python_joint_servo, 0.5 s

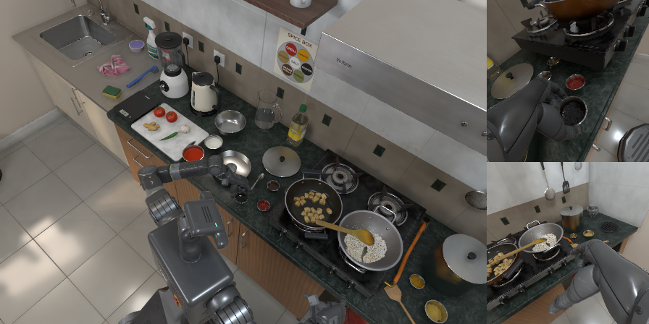R joints 3 63 60 141 89 -101 83, 299 -343 354, 40 58 -71, 82 -57 0, 72, tips 15 -12 123, 15 105 124, 6 44 75, -10 40 66, -22 39 60. L joints 11 59 -11 121 72 -65 17, 393 244 76, -13 -32 -94, -93 36 0, 34, tips 15 -13 125, 15 -81 125, 6 -43 66, -10 -40 59, -21 -40 53. Torso joints 293. Base. Camera -150 -412 1499, 38 46 -80, 81 -58 5
right.servo_j([0.059, 1.105, 1.056, 2.467, 1.552, -1.757, 1.450])
right.gripper.move(0.072)
right.move_thumb(0.015, -0.012, 0.123)
right.move_index(0.015, 0.105, 0.124)
right.move_middle(0.006, 0.044, 0.075)
right.move_ring(-0.010, 0.040, 0.066)
right.move_little(-0.022, 0.039, 0.060)
left.servo_j([0.200, 1.026, -0.190, 2.107, 1.264, -1.130, 0.303])
left.gripper.move(0.034)
left.move_thumb(0.015, -0.013, 0.125)
left.move_index(0.015, -0.081, 0.125)
left.move_middle(0.006, -0.043, 0.066)
left.move_ring(-0.010, -0.040, 0.059)
left.move_little(-0.021, -0.040, 0.053)
torso.move(0.293)
base.move(0.000, 0.000, 0.000)

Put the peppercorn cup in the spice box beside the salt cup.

right.move_index(0.015, 0.106, 0.124)
right.move_ring(-0.010, 0.041, 0.066)
right.move_little(-0.021, 0.039, 0.060)
left.servo_j([0.192, 1.058, -0.096, 2.101, 1.076, -1.160, 0.667])
left.gripper.move(0.019)
left.move_thumb(0.015, -0.025, 0.123)
left.move_index(0.016, -0.069, 0.124)
left.move_middle(0.006, -0.044, 0.062)
left.move_ring(-0.010, -0.042, 0.057)
left.move_little(-0.021, -0.041, 0.052)
